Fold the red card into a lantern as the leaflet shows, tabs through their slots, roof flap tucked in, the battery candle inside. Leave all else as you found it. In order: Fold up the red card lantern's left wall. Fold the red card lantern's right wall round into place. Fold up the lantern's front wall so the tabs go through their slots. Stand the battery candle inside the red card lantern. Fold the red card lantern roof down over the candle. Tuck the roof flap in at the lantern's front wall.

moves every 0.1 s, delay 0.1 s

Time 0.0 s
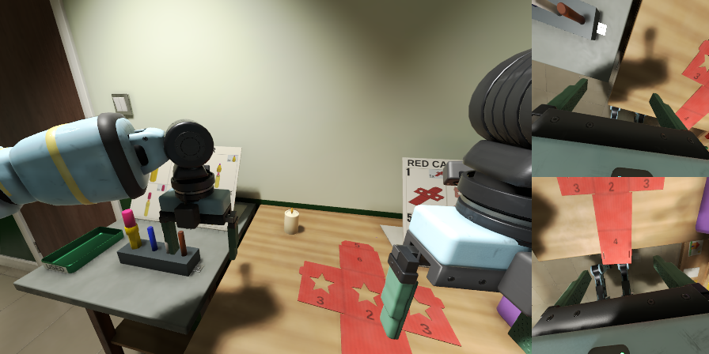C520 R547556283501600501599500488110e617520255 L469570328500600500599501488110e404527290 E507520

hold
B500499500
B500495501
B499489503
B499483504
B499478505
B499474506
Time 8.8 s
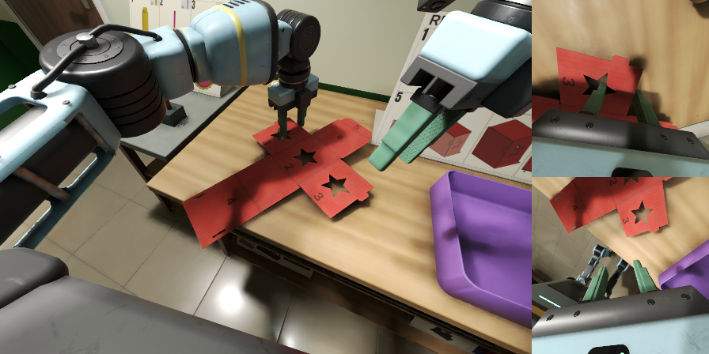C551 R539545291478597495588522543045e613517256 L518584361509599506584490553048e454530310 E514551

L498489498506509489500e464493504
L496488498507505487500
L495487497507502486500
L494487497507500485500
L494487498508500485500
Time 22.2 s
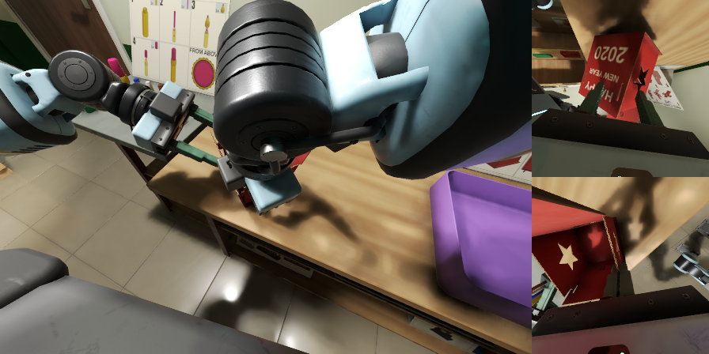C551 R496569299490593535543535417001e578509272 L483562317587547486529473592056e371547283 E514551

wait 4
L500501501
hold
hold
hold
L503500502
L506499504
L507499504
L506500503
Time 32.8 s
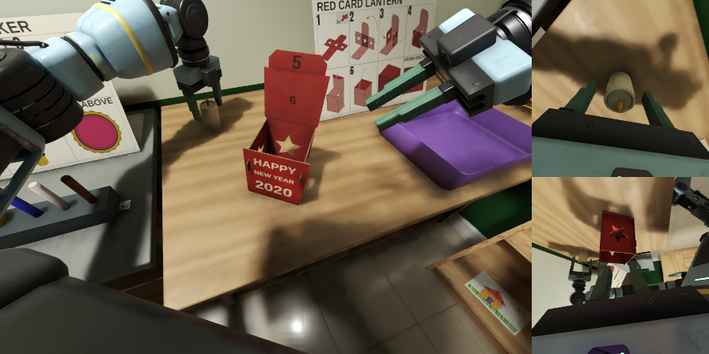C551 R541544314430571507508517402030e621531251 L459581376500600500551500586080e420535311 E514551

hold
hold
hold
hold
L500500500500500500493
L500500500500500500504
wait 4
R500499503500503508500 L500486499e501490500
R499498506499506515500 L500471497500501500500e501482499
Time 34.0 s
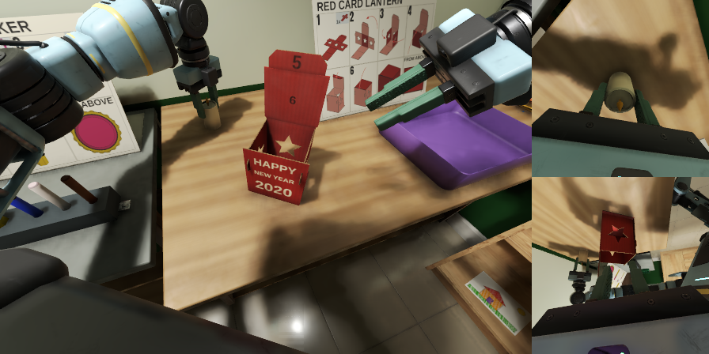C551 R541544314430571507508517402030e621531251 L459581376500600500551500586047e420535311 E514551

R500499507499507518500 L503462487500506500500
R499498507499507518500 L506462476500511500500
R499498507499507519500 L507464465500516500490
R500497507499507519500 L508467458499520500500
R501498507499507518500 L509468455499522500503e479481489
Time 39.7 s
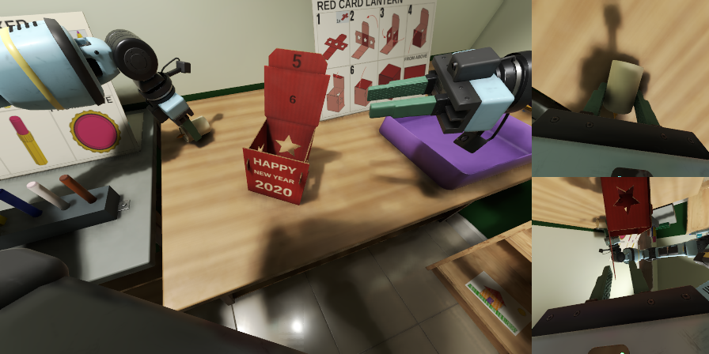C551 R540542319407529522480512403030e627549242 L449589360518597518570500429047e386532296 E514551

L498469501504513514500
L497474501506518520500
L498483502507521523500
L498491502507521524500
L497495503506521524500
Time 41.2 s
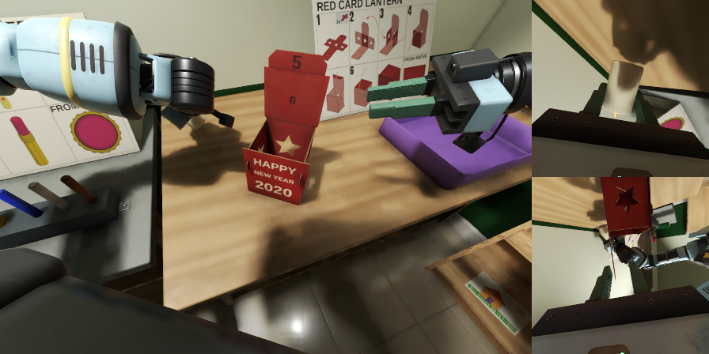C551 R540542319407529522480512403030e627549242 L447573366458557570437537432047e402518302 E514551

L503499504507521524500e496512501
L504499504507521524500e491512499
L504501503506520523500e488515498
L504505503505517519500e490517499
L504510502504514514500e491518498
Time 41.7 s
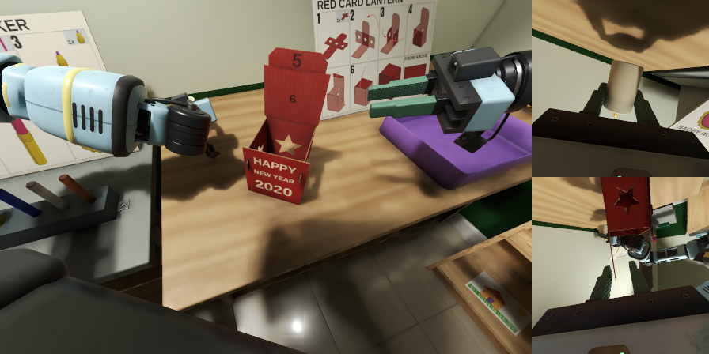C551 R540542319407529522480512403030e627549242 L449573367470532590407509465047e399524302 E514551

L503514501503508508500e495515500
L500517500
L500509501
hold
hold
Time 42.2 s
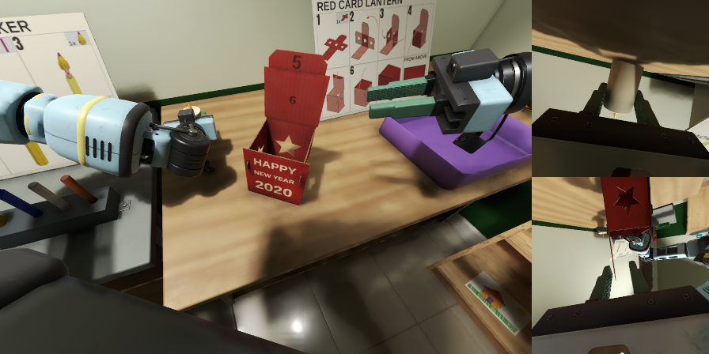C551 R540542319407529522480512403030e627549242 L450579368475526593403500475047e397531303 E514551

L500503500
L500505500
L500504500
hold
hold
L500501500500500500538
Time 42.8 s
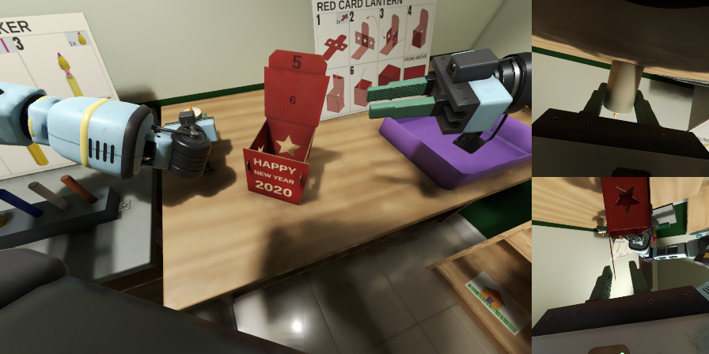C551 R540542319407529522480512403030e627549243 L450580368475526593403500475047e397532303 E514551

hold
hold
L500499500
hold
hold
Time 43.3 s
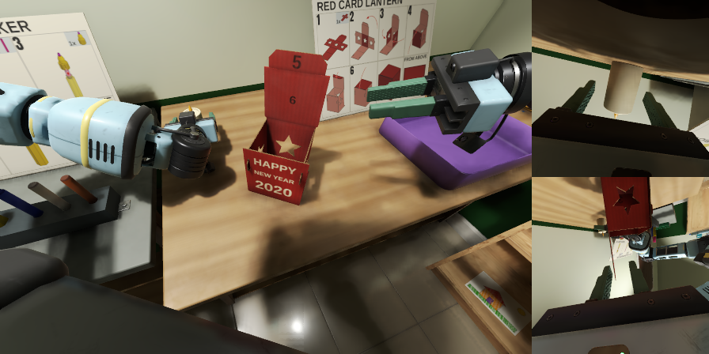C551 R540542319407529522480512403030e627549242 L450581368475526593403500475085e397532303 E514551

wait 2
L499499500497498497500
L499499500494493493500
L500500499490488488500
L500501499485483483500
L500500499482480479500
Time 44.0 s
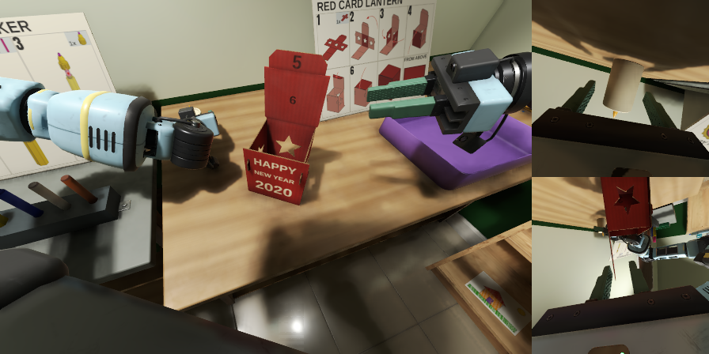C551 R540542319407529522480512403030e627549242 L450580368470536588407507465085e398531303 E514551

L501500498481479478500e507496503
L501501498480478478500
L500500498480478477500
L500500498481478477500
L501500498481478478500e505499502
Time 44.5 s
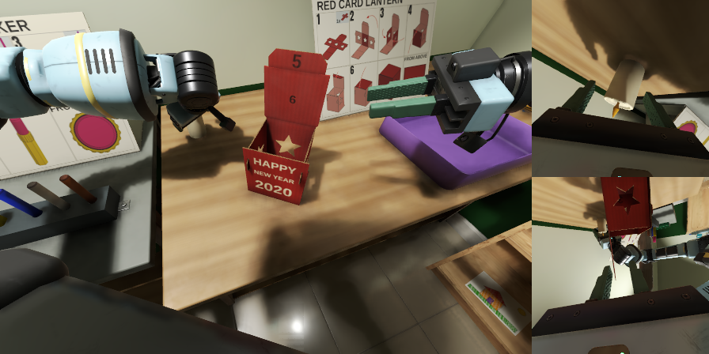C551 R540542319407529522480512403030e627549242 L450580367464576554435521427085e401530305 E514551

L502500498480478478500
L502499498481478477500
L501500498482479478500
L501499499483481480500
L501499499487486486500
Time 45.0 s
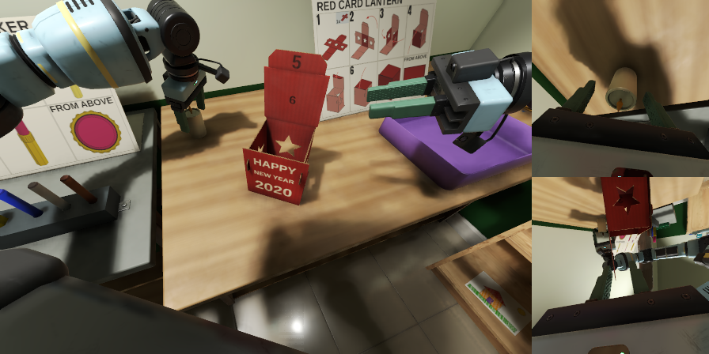C551 R540542319407529522480512403030e627549242 L450580366488599512478509403085e403532306 E514551

L501500500494494493500
hold
hold
L500500500501500501460
L500500500500500501460
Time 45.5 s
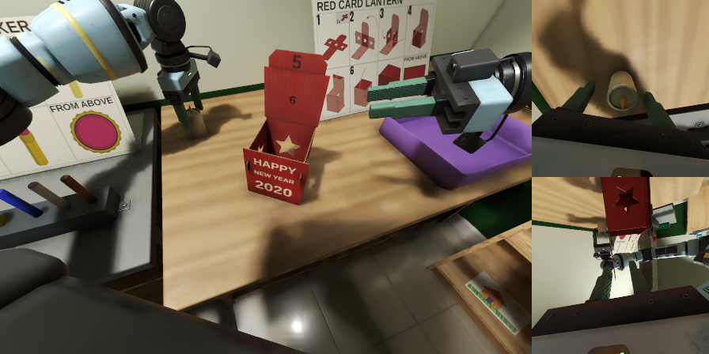C551 R540542319407529522480512403030e627549242 L451580366501600500491500400085e404534306 E514551

L500500500500500500461
hold
hold
hold
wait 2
R501499503500502506500 L500485500500500500490
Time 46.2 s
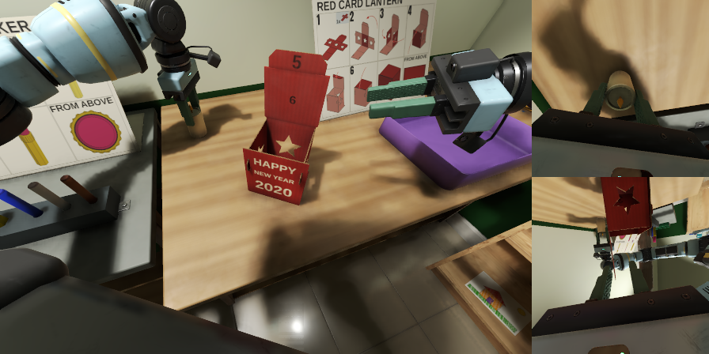C551 R540542319407529522480512403030e627549242 L451580366501600500491500400047e404534306 E514551

R501498505499505512500 L502469498500499500500
R502499506499506514500e501511496 L511460491500493500500e505479499
R502498506499505514500e500519494 L520460482500487501500
R502498506499505514500 L528462475500482501500
R502499505499505513500 L533464472499478500500
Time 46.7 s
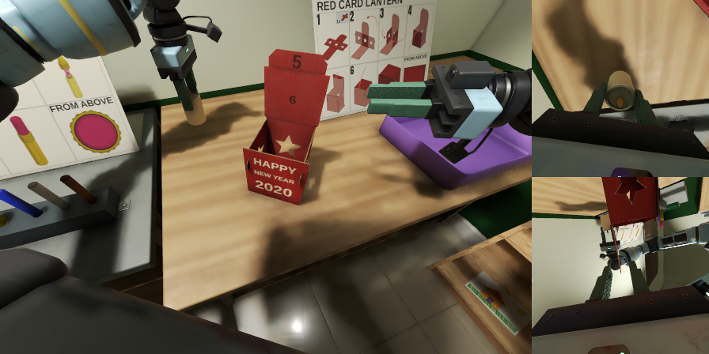C551 R541542322405512529472506404030e628555240 L455565362500600500501500400047e406526306 E514551

R502499503500504508500 L535465470499477500500
L535466469500476500500
L537469467500475500500e517479499
L538473466499474500500e520479499
L540480465499473500500e522481499
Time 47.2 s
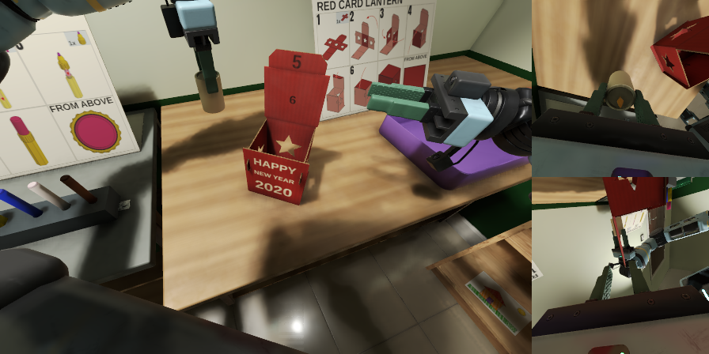C551 R541541323406500534466502406030e627561238 L474547346500600501543501410047e414517306 E514551

L542487464499472500500
L544494462499471500500
L544497462500471499500
L544499462500471500500
L540500464500472500500e529486496
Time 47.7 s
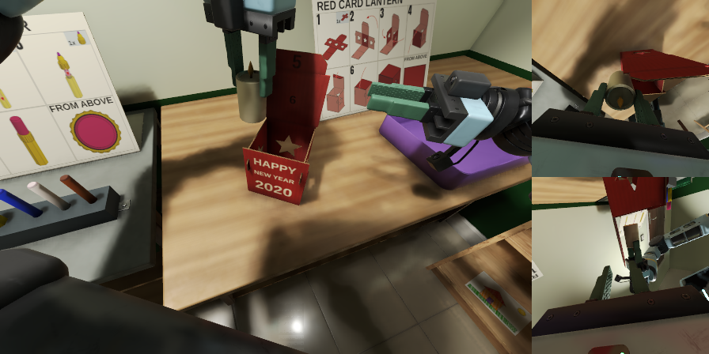C551 R541541323406500534466502406030e627561238 L497540326500600500582500443047e427509306 E514551

L525501478500482500500e517490496
L508500493
L500500500499499499500
hold
L500502501
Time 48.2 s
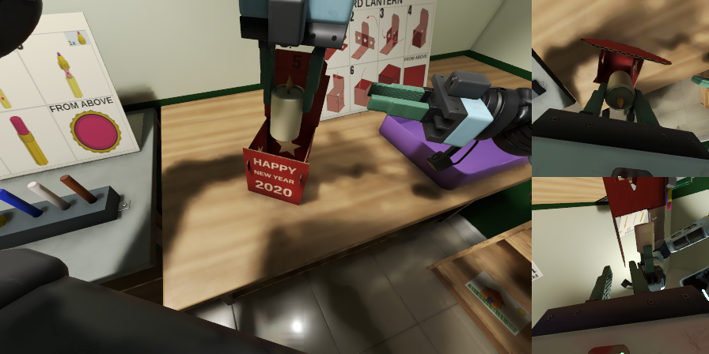C551 R541541323406500534466502406030e628561238 L508540317500600500594500467047e435505305 E514551

R500500500 L499512507
L498523512
L498532509
L499534504
L500535501e495514505
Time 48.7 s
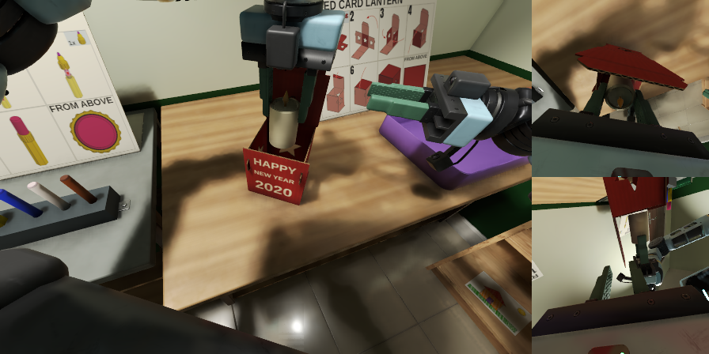C551 R541541323406500534466502406030e627561238 L507549320500600500594500467047e434510307 E514551

L500536500
L500536500
L500535500
L500533500
L500531500
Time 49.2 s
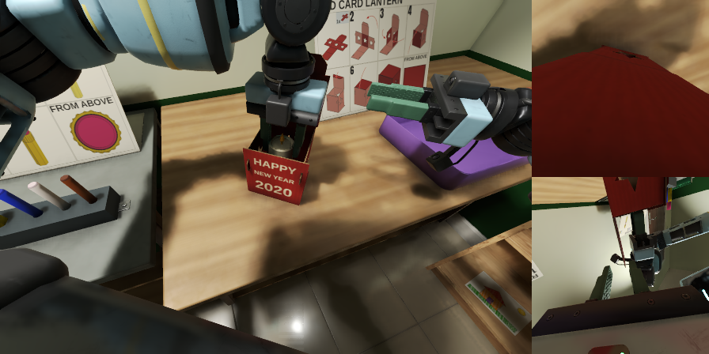C551 R541541323406500534466502406030e627561238 L507569320500600500594500467047e432519310 E514551

L500524500e500509502
L500516500
L500507500
hold
L500501500
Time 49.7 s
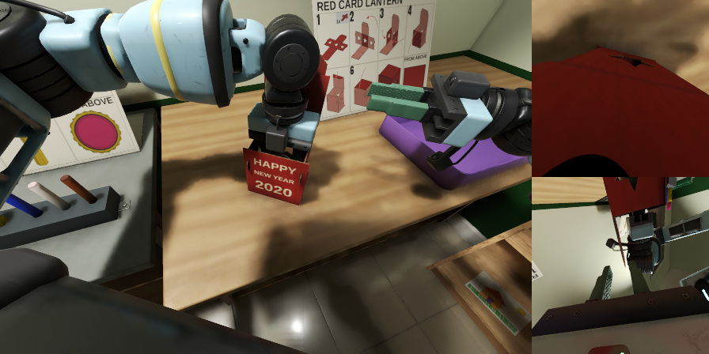C551 R541541323406500534466502406030e627561238 L507580320500600500594500467047e432524311 E514551

hold
L500501500500500500512
hold
L500500500
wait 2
L500499500
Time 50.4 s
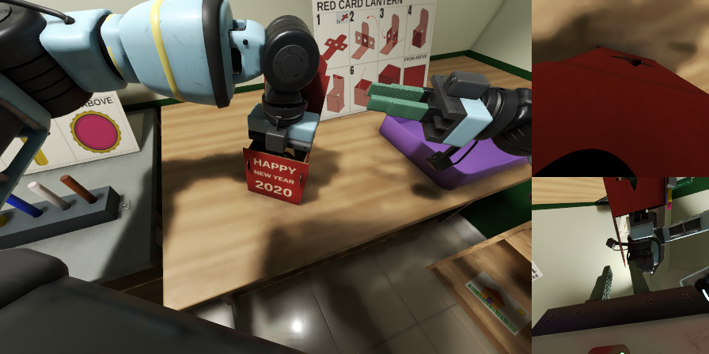C551 R541541323406500534466502406030e627561238 L507580320500600500594500467059e432524311 E514551

L500496500
L500483500
L501469500
L500460500
L500458500e502478494
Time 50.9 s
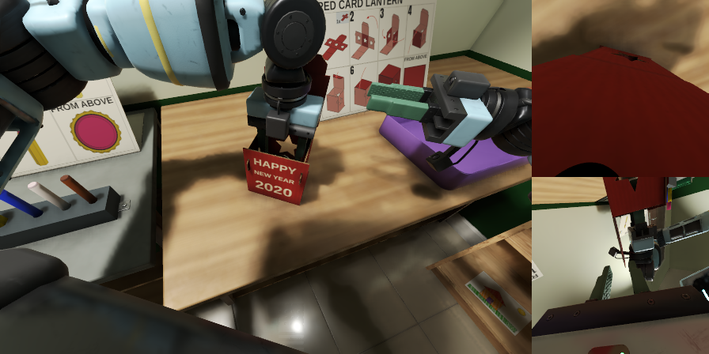C551 R541541323406500534466502406030e627561238 L507570320500600500594500467059e432521310 E514551

L500457499501500500500e502477493
L499458495503500499500e499477492
L495468485511500496500
R497499501 L491477476518500494500
R482499506500499500500 L490484471522500492500
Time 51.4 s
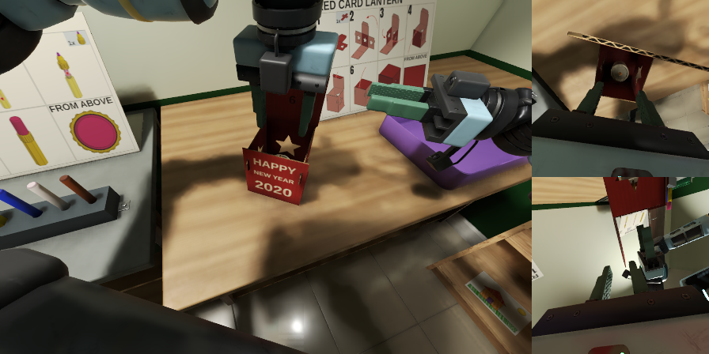C551 R541541323406500534466502406030e627561238 L506550316504599512594500467059e430509306 E514551

R468500512 L490487470522500492500e480487491
R466500513 L490488470522500492500e486492494
R472499510 L491489473521500493500e493494496
R476500508 L495493482513500496500e498496498
R479500507
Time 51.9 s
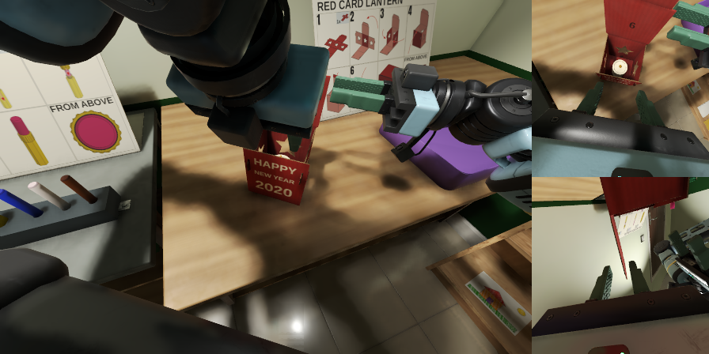C551 R527541328405500533467502405030e621561248 L501543301518585549594500466059e421502302 E514551

R488500505 L500500500500500500500
R496501502
L500500500
hold
hold
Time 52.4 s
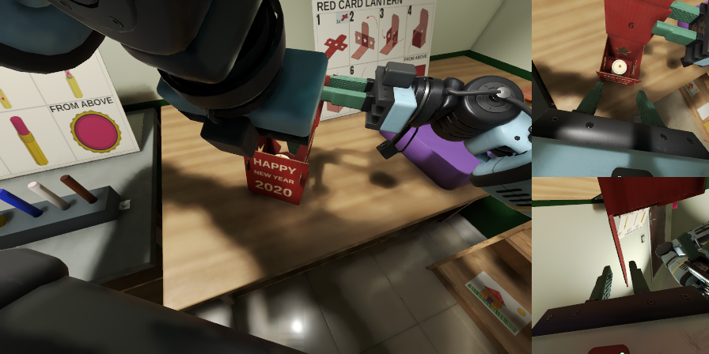C551 R522541330406500533467502406030e618560252 L501543300518584550594500467059e421502302 E514551

hold
R500500500500500500469 L500500500500500500460
L500500500500500500460
L500500500500500500460
L500500500500500500460
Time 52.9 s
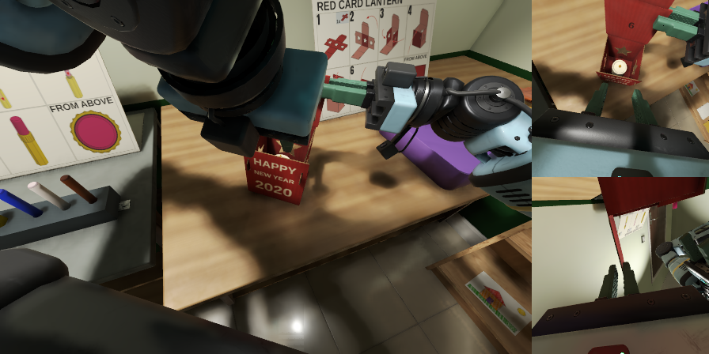C551 R522541330406500533467502406004e618560252 L501543300518585550594500467036e421502302 E514551

L500500500500500500471
hold
hold
hold
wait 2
R498500494509500497500
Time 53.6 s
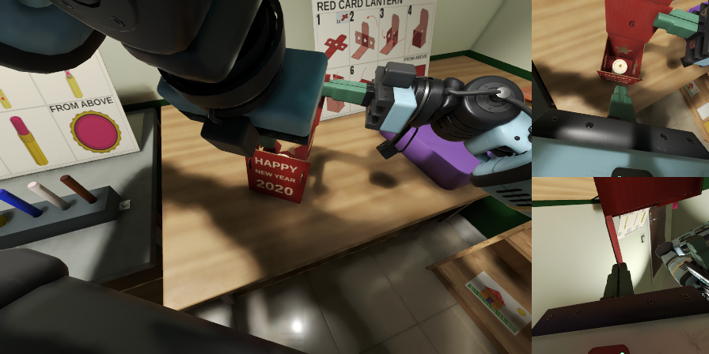C551 R522541330406500533467502406001e618560252 L501543300518585550594500467000e421502302 E514551

R496501487518500494500
R495503485522500493500
R495505485522500492500
R495506486522500492500
R496507487522500492500
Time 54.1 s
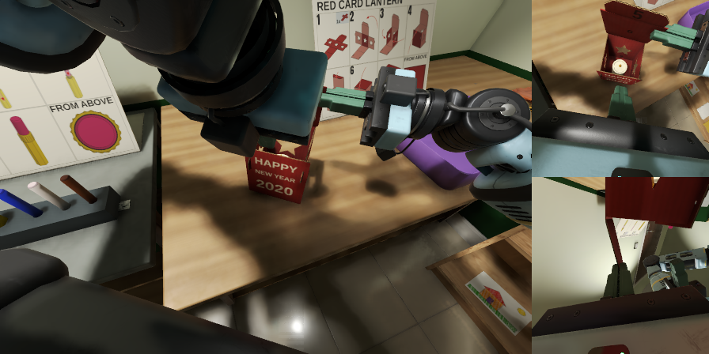C551 R520542323406500533469537412001e619564249 L501543300518585550594500467000e421502302 E514551

R496509488522500492500
R496510488521500493500e501509493
R496511489521500493500
R496512490521500492500
R497514491522500492500
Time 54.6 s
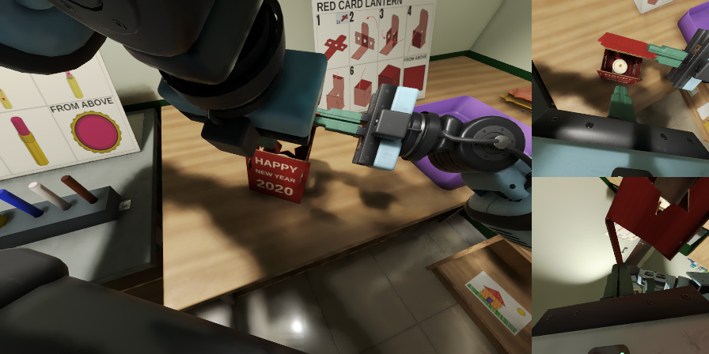C551 R518547317406500533477573436001e620569245 L501543300518584550594500467000e421502302 E514551

R497514492522500492500 L500500501
R497515493521500492500 L503498504
R498514495519499493500 L505497508500499500500
R499510497512499496500 L506501514
L506506517
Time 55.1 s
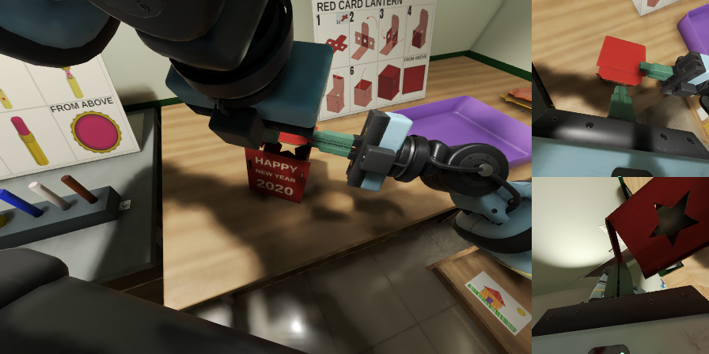C551 R516554313405500533489594469001e618578242 L502542303518584550595500467000e421502302 E514551

L504506512
R500501501499500500500
hold
hold
L501509501
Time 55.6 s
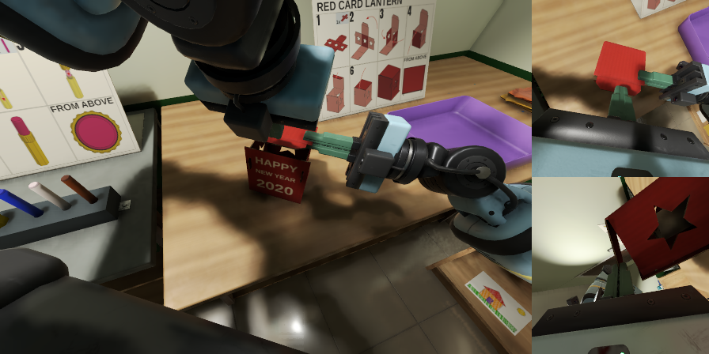C551 R516554313406500533490595471001e618579241 L504544306518585550595500467000e422505303 E514551

L501518501
L500523501
L501521502
L502519505
L503515508
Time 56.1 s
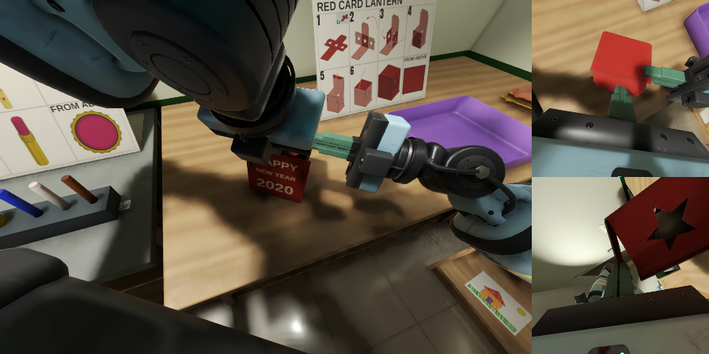C551 R516555314406500533490595471001e618579241 L504554307518585550594500467000e423509305 E514551

L503509511
L504505512
L503502509
hold
hold
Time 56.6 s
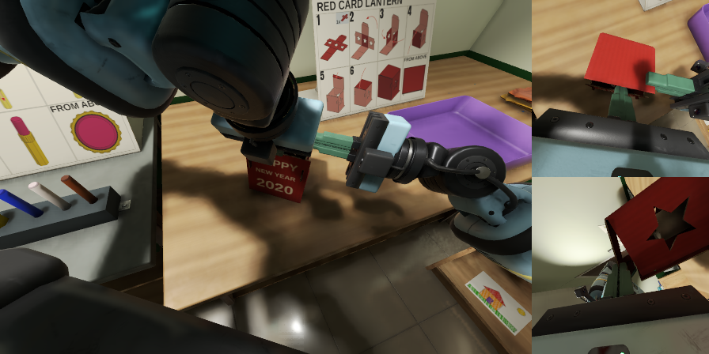C551 R516554313406500533490595471001e618579241 L505557311518585550594500467000e423512307 E514551

hold
hold
R499503498502499499500 L499500500
R499506498506499498500 L499501499500501500500
R499507498507499497500 L499501498
